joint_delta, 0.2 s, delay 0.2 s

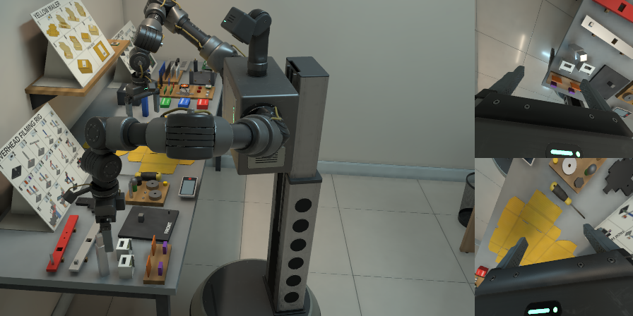R joints 128 33 -112 128 -71 25 -126, 423 -220 245, -1 0 -100, 78 62 -1, 110. L joints 126 47 -130 103 -73 21 140, 510 403 198, 0 0 -100, 0 -100 0, 110. Torso joints 680. Base. Camera 372 1418 1002, -16 -85 -50, -99 16 4

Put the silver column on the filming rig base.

R503502502507501500507500 L504504501508498498504500 B535500500
